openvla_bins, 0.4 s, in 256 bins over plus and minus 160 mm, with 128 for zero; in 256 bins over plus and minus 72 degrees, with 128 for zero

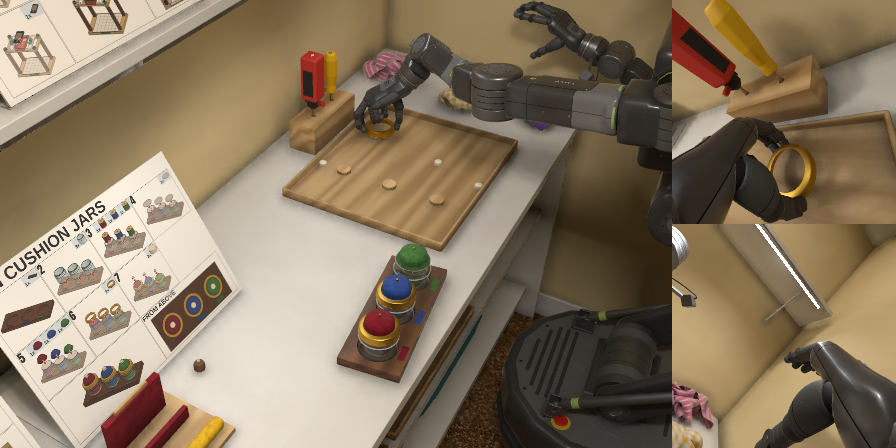R 470 -466 1924, -70 -5 72, -43 -77 -47, 96, tips 15 -12 123, 21 106 124, 4 106 125, -13 107 122, -28 104 102. L 106 -236 1875, 0 78 63, 100 -2 2, 64, tips 16 -8 124, 24 -87 125, 6 -86 125, -10 -42 56, -22 -42 51. Base. Camera 1025, 0 -78 -63

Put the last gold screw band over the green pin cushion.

128 128 128 128 128 128 255 128 128 128 128 128 128 128 128 128 128 128 128 128 128 128 128 85 86 128 114 117 130 127 129 129 128 128 128 128 128 128 128 128 128 128 128 128 128 128 128
